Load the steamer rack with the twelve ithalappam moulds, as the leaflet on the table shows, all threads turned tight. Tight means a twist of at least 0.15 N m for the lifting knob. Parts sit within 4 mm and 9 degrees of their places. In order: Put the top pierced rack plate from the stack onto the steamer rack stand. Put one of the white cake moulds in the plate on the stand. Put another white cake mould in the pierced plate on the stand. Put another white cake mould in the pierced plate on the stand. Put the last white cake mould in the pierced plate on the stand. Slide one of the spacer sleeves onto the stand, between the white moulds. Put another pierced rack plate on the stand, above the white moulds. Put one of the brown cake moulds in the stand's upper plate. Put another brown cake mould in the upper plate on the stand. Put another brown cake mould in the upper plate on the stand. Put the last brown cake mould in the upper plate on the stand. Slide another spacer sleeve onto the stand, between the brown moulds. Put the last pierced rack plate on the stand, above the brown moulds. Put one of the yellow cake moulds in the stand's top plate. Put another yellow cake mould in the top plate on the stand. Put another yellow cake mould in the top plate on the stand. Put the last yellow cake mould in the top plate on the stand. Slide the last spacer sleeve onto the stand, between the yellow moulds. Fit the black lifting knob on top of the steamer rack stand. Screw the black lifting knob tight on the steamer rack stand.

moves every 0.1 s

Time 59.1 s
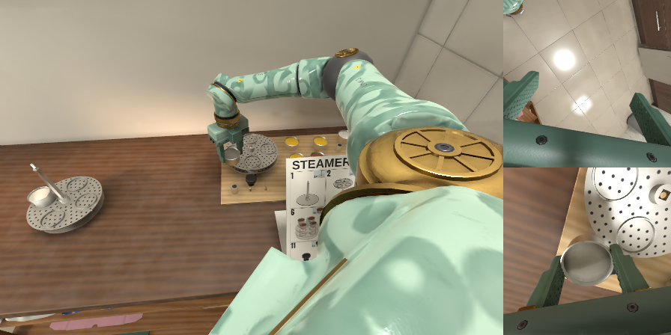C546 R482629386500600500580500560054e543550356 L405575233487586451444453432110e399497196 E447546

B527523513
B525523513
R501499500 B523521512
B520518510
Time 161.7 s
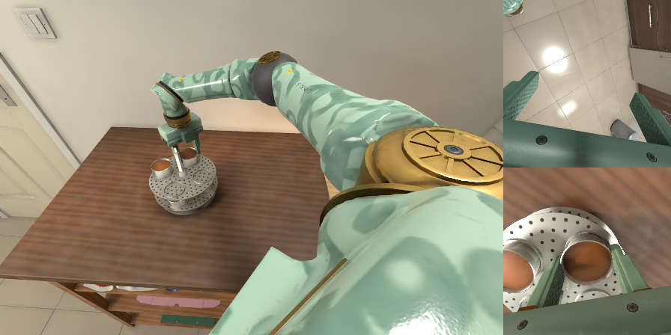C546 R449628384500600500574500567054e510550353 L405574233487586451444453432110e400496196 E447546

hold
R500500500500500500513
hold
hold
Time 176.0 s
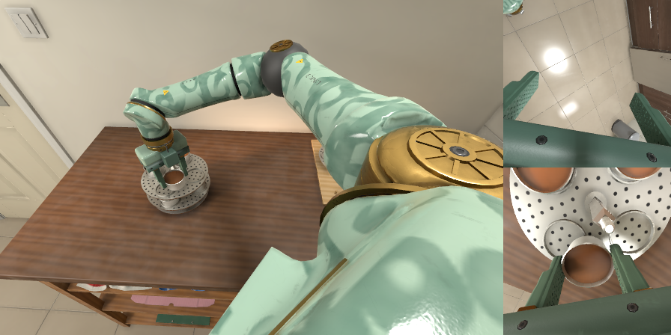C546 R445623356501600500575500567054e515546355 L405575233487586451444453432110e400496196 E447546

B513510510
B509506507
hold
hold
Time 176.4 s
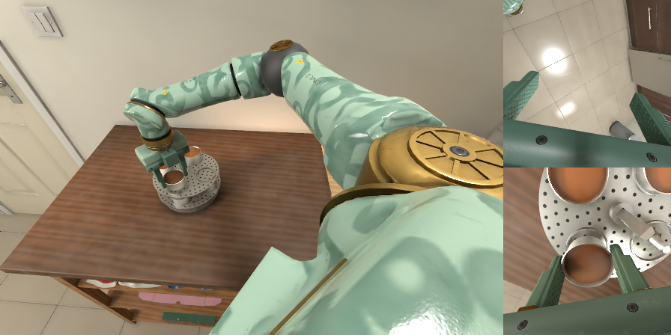C546 R445623356501600500575500567054e515546355 L405575233487586451444453432110e400496196 E447546

hold
hold
hold
hold
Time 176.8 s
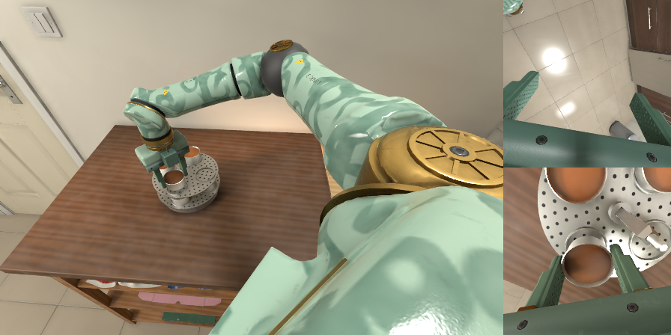C546 R445623356500600500575500567054e515547355 L405575233487586451444453432110e400496196 E447546

hold
hold
R500504500
R499508500
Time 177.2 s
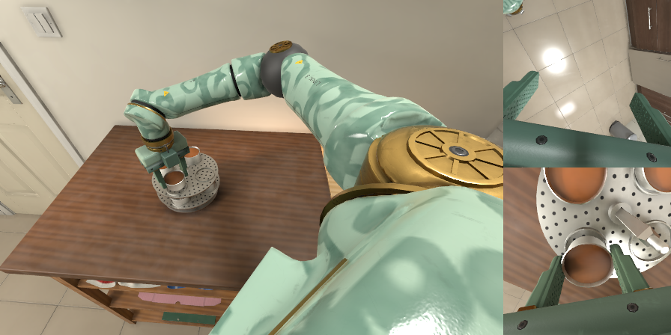C546 R445624356501600500575500567054e514547355 L405575233487586451444453432110e400496196 E447546

R499510500
R499509500
R500505499
hold
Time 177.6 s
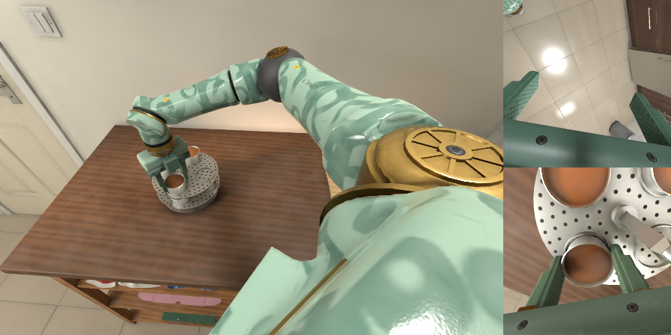C546 R445627356500600500575500567054e513549354 L405575233487586451444453432110e400496196 E447546

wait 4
R500499500
R499499500
hold
hold
hold
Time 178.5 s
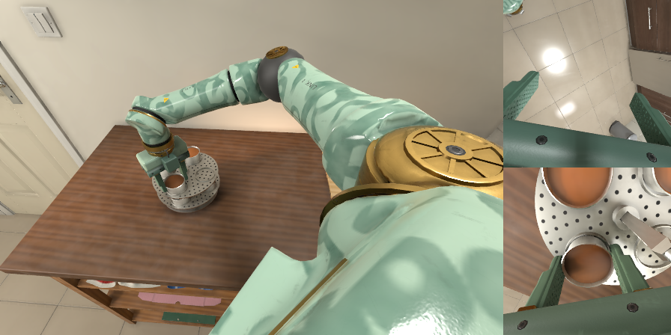C546 R444627356501600500575500567054e513549354 L405575233487586451444453432110e400496196 E447546

R501500500500500500512
hold
hold
R500499499
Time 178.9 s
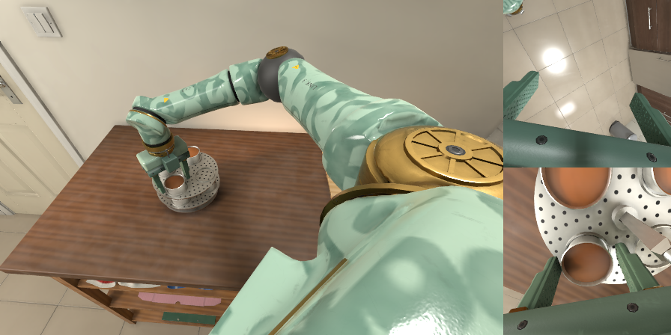C546 R445627356501600500575500567066e513549354 L405575233487586451444453432110e400496196 E447546

R500495499
R500487499
R504479502500499500500
R510472506500497500500
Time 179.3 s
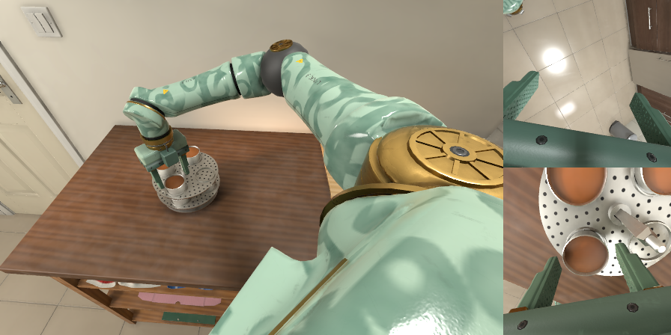C546 R446621356500600500574500567066e515546355 L405575233487586451444453432110e400496196 E447546

R522479513500494500500
R534496521500490500500
R543512527499488500500
R545517528499487500500
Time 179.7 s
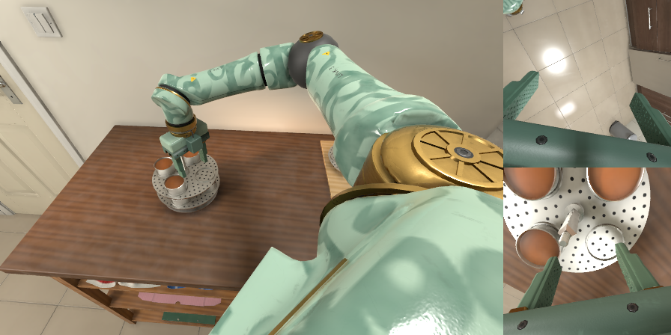C546 R460621366500600499563500577066e527544357 L405575233487586451444453432110e400496196 E447546

R544518528500487500500
R544518528500487500500
R544518527500487500500
R544517528500487500500
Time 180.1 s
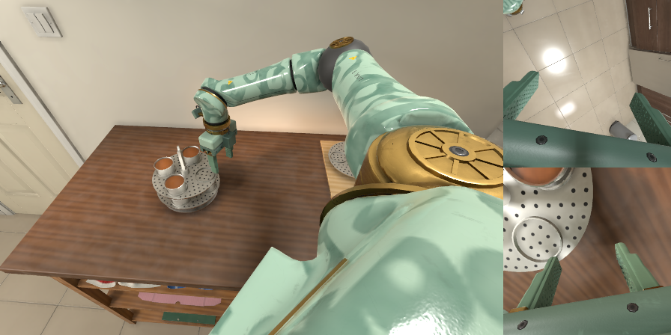C546 R478628378500600500547500588066e541546357 L405575233487586451444453432110e400496196 E447546

R545518528500487500500
R545518528500487500500
R542516526500487500500
R537514524500489500500
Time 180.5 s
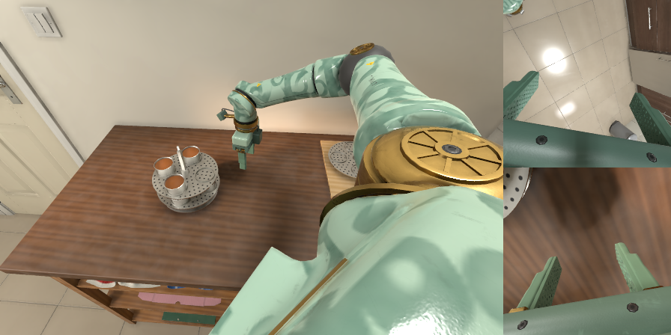C546 R496636389500600500530500596066e551548355 L405574233487586451444453432110e400496196 E447546

R531512519501491500500
R523509514501493500500
R514505508500496500500
hold
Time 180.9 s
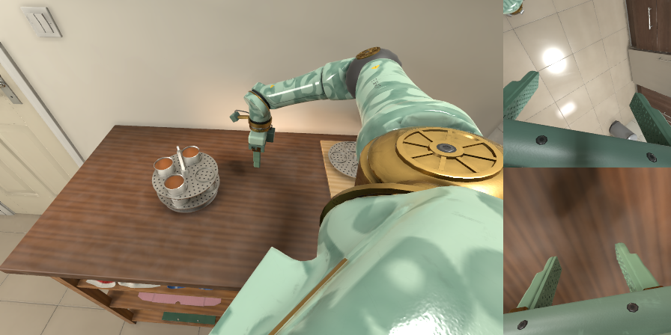C546 R504639394500600500522500598066e554549354 L405574233487586451444453432110e400496196 E447546

R501500501
hold
hold
Re498496501
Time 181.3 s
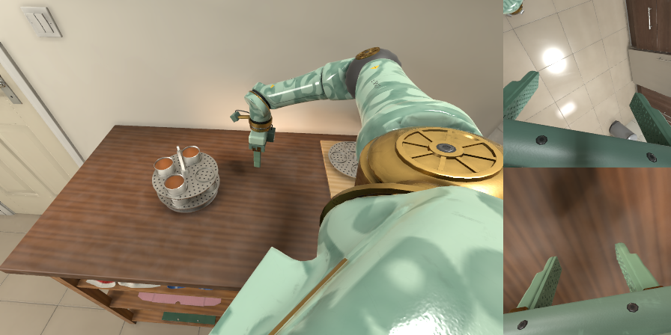C546 R505639395500600500522500598066e554549354 L405575233487586451444453432110e400496196 E447546

hold
Re495492502
hold
Re497494501
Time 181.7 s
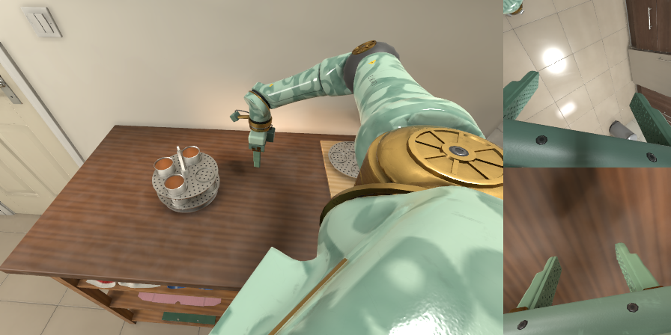C546 R504639395500600500522500598066e553547355 L405575233487586451444453432110e400496196 E447546

hold
hold
hold
B499500499
B495496493
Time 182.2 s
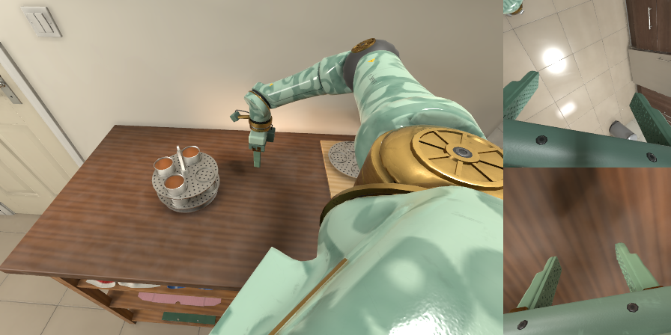C546 R504639395500600500522500598066e552546355 L405574233487586451444453432110e400496196 E447546

B489490483
B481484471
B475479462
B471476458
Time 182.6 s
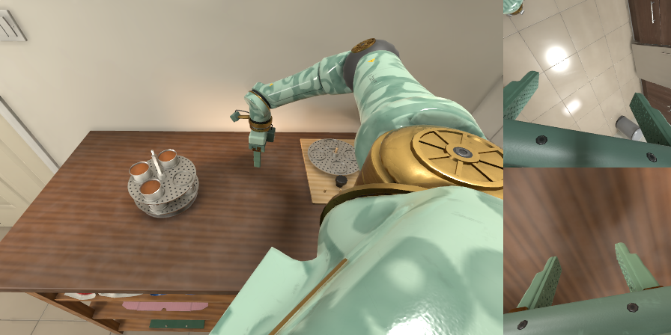C546 R505639395500600500522500598066e557546355 L405575233487586451444453432110e402496198 E447546

B470476457
B472478460
B477481466
B484486476
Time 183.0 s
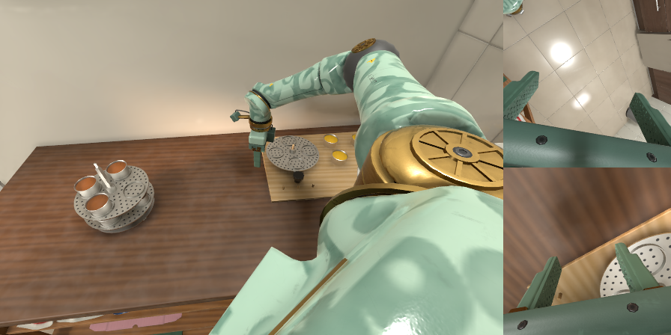C546 R504639395500600500522500598066e552546355 L405574233487586451444453432110e399496196 E447546

B492493488
B495495492
B492491487
B487484477
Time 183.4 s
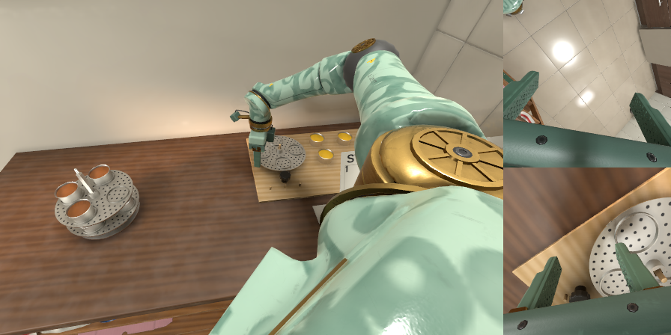C546 R505639395500600500522500598066e554546356 L406575233487586451444453432110e402496197 E447546

B482477468
B478473462
B476472460
B477472461
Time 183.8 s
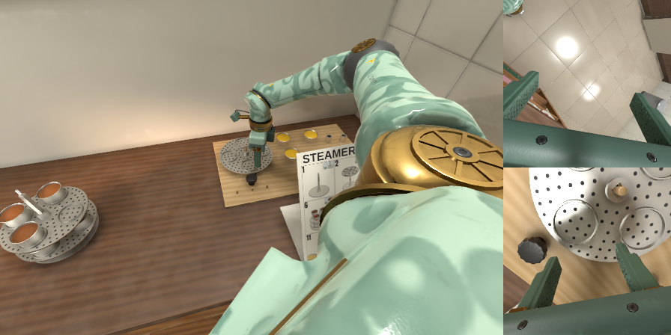C546 R504639395500600500522500598066e552546355 L405574233487586451444453432110e400496196 E447546

B479475464
B483480471
B489487481
B495493491
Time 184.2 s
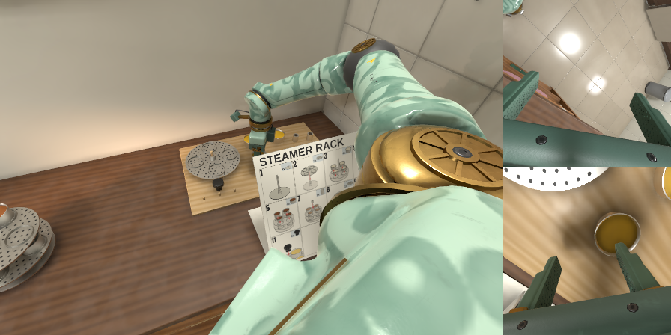C546 R504639395499600500522500598066e551546355 L405574233487586451444452432110e399496196 E447546

B497494492
B494487484
B489479474
B486472466
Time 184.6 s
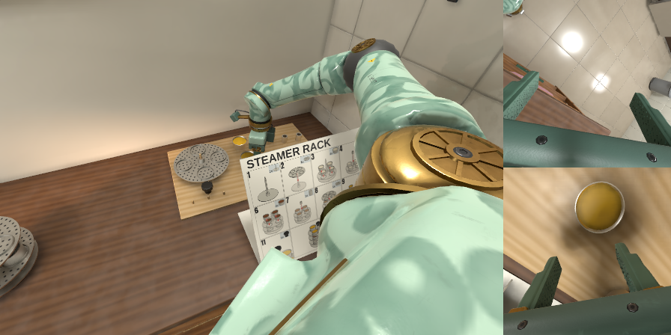C546 R505639395501600500522500598066e557546356 L406575233488586451444453432110e403496199 E447546

B484469460
B483468458
B484469460
B486472466
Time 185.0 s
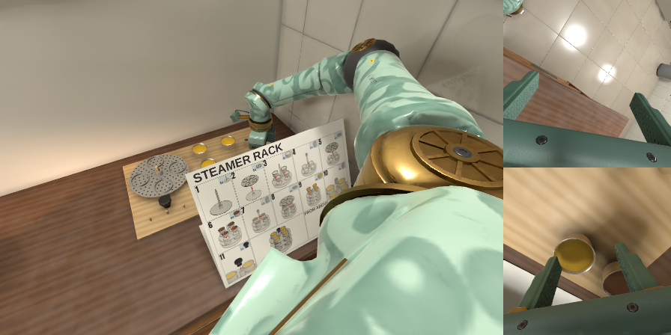C546 R505639395500600500522500598066e552546355 L405574233487586451444453432110e400496196 E447546

B489478473
B493487483
hold
hold
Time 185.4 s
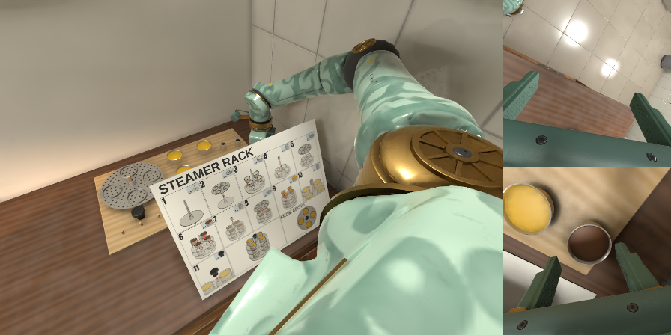C546 R504639395500600500522500598066e552546355 L405574233487586451444452432110e399496196 E447546

hold
hold
hold
hold
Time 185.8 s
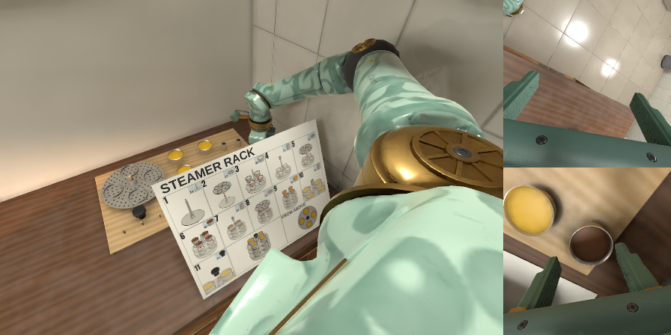C546 R504639395500600500522500598066e552546355 L405574233487586451444453432110e400496196 E447546

hold
hold
hold
hold
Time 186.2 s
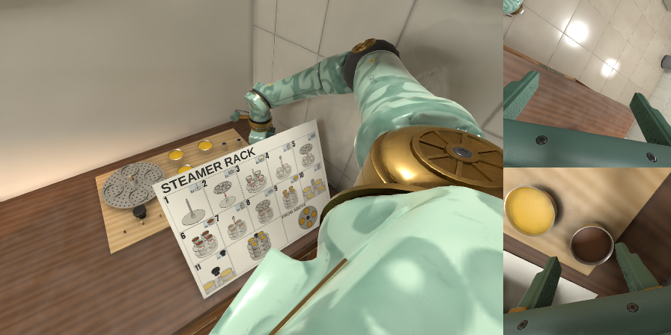C546 R505639395500600500522500598066e552546355 L405574233487586451444453432110e400496196 E447546

R500504502
R499508504
R499514504
R500517503
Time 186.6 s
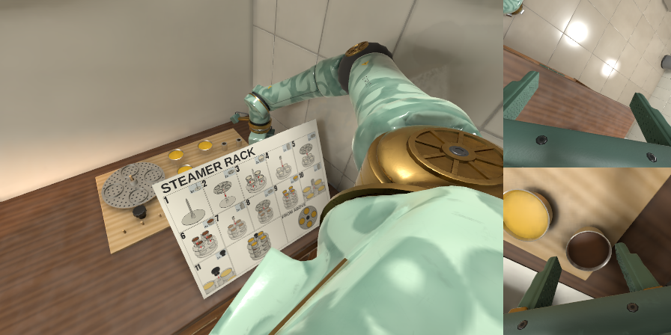C546 R504642396500600500522500598066e550548356 L405574233487586451444453432110e400496196 E447546

R501517502
R500513500
R500507500
R500502500
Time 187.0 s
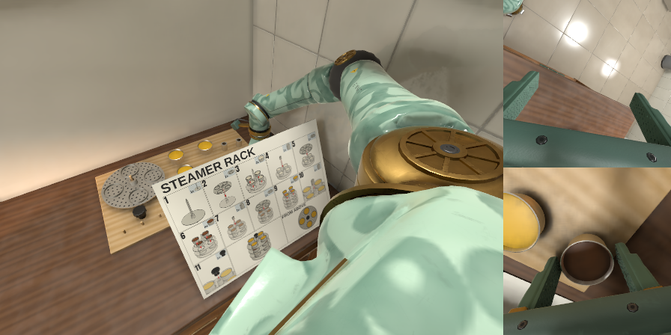C546 R504648397500600500522500598066e547551356 L405574233487586451444453432110e400496196 E447546

hold
hold
R500500499500499500484
hold
hold
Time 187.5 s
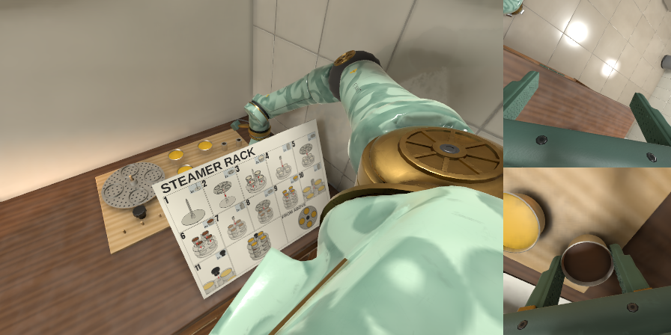C546 R504648396500600500521500598054e547551356 L405574233487586451444453432110e400496196 E447546

R501499500
R500495500
R499487499500500500495
R495478496
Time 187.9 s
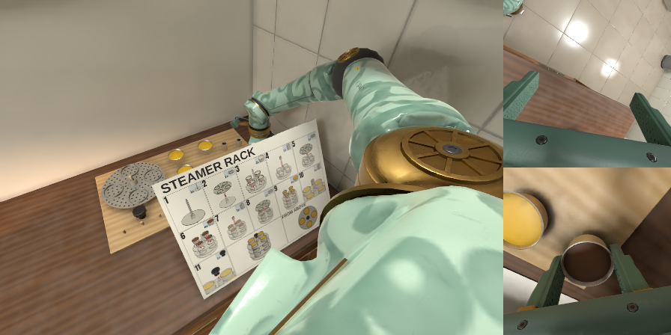C546 R504645396500600500521500598053e548550356 L405574233487586451444453432110e400496196 E447546

R489470491500501500500
R479468484
R469470477
R461474472
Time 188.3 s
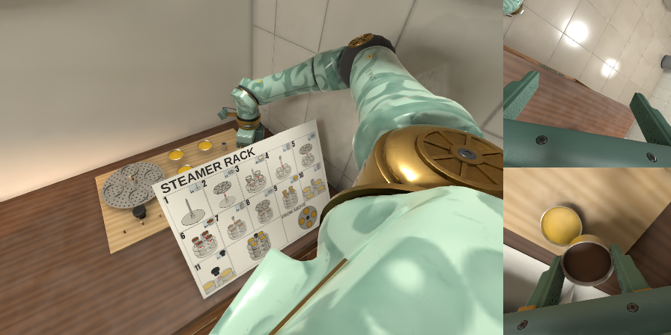C546 R496634390500600500522500598053e550544356 L405574233487586451444453432110e400496196 E447546

R458479469
R457484468500501500500e475491504
R457486468
R459487470
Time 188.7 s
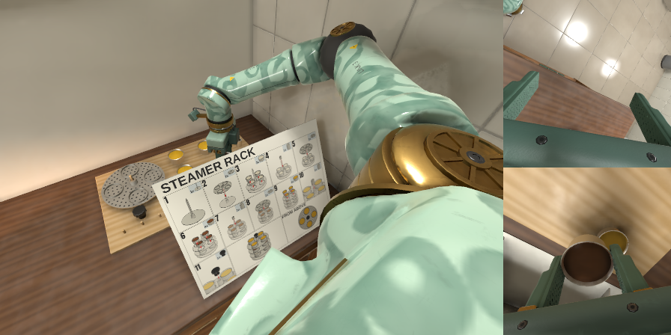C546 R476626375500600500522500597053e541540357 L405574233487586451444453432110e400496196 E447546

R462488473
R469491477500500500500
R477493483
R487495490
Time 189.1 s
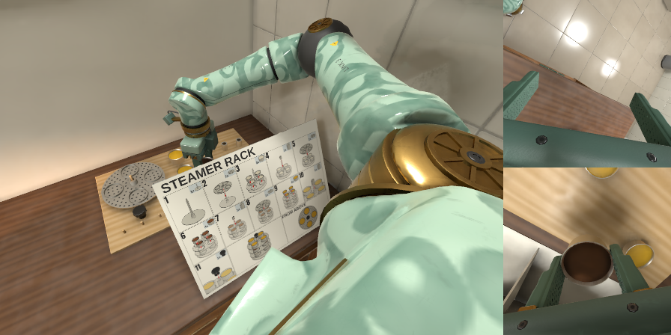C546 R464622367500600500522500597053e531539357 L405574233487586451444453432110e400496196 E447546

R495498496
hold
hold
R500499500
B502503504
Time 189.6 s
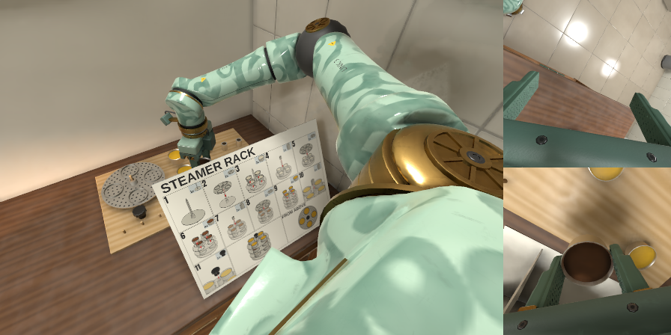C546 R463622366500600500523500597053e530539357 L405574233487586451444453432110e400496196 E447546

B506514516
B511527533
B516538546
R496498496 B518543552
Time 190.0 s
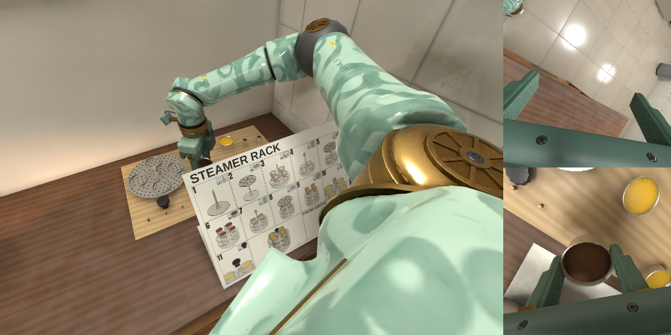C546 R463622366500600500522500597053e529539357 L405574233487586451444452432110e399496196 E447546

B518543551
B515536543
B510524528
B505511514
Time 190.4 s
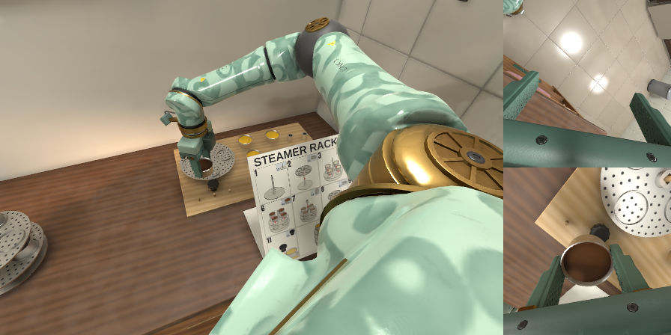C546 R464622367501600500523499597053e531539358 L406575233487586451444453432110e401496197 E447546

B505508511
B510513518
B516521528
B520527537
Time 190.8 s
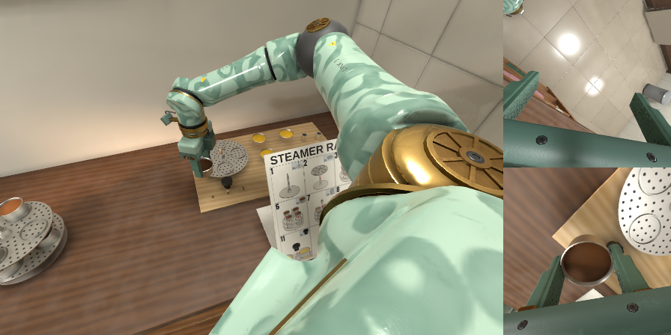C546 R463622366500600500523500597053e529539357 L405574233487586451444452432110e399496195 E446546

B522530541
B522530542
B520528539
B517524532
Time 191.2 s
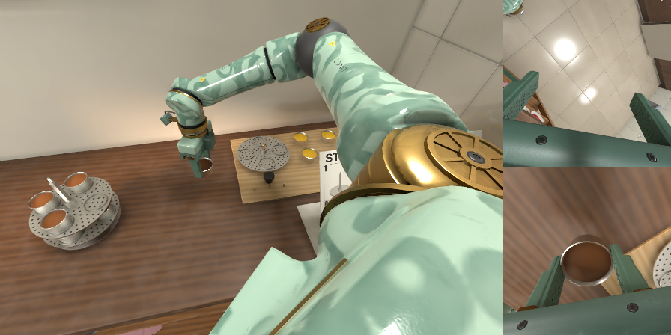C546 R463622366500600500523500597053e530539357 L405574233487586451444453432110e400496196 E447546

B512517522
B506508511
B504504507
B508506511
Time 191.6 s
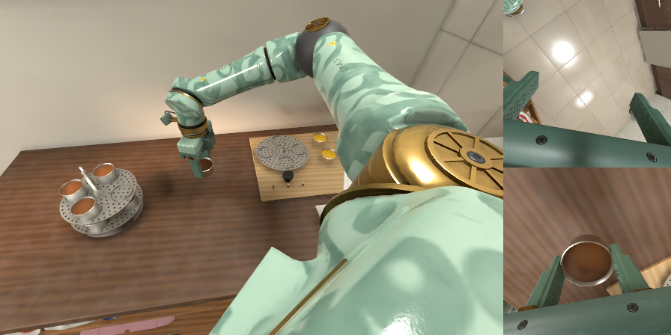C546 R463622366500600500523500597053e529539357 L405574233487586451444453432110e400496196 E447546

B513511519
B517515527
B521519533
B523521536
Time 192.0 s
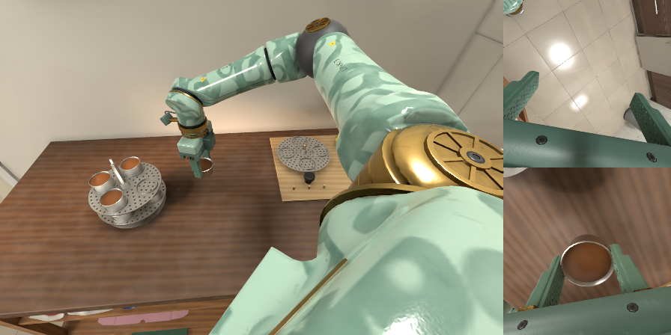C546 R464622366500600500522500597053e527539357 L405574233487586451444453432110e399496194 E447546

B524521537
B523520535
B520518531
B516515525
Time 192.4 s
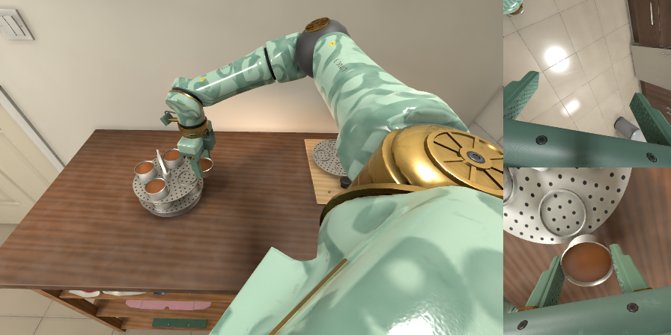C546 R464622366501600500523500597053e530539357 L405574233487586451444453432110e401496196 E447546

B511510518
B506505509
hold
hold
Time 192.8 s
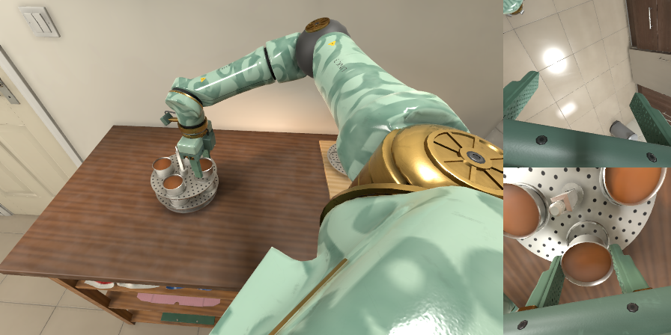C546 R464622366500600500523500597053e530539357 L405574233487586451444453432110e400496196 E447546

hold
hold
R497504501
R495509502
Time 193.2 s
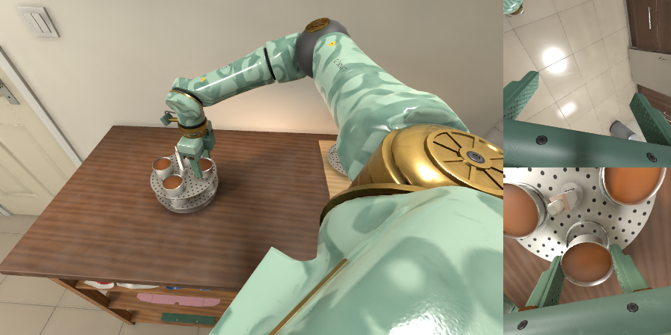C546 R463623367500600500523500597053e529539357 L405574233487586451444453432110e400496196 E447546

R496511501
R498510500
R500506500
hold
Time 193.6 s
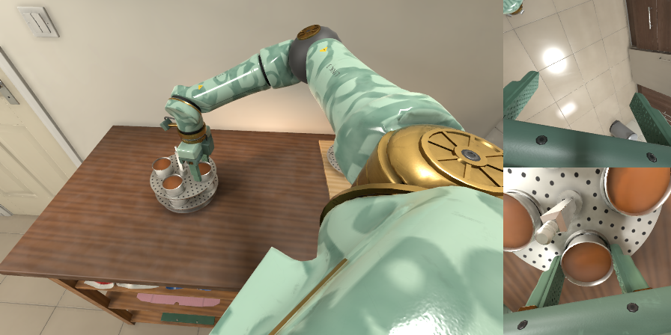C546 R462627367500600500523500597053e527541357 L405574233487586451444453432110e400496196 E447546

hold
hold
R500499499500500500513
hold
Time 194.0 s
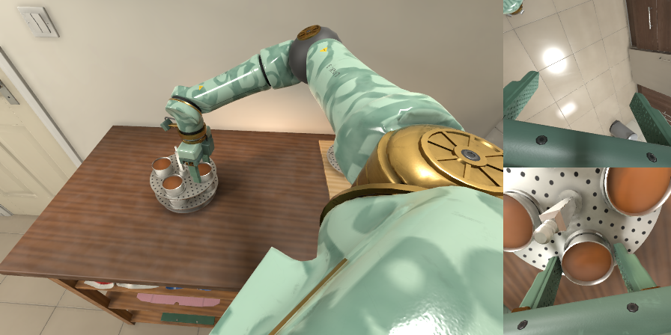C546 R462627367500600500523500597066e527542357 L405574233487586451444453432110e400496196 E447546

hold
R500500500
R500499500
R500492500
R501483500
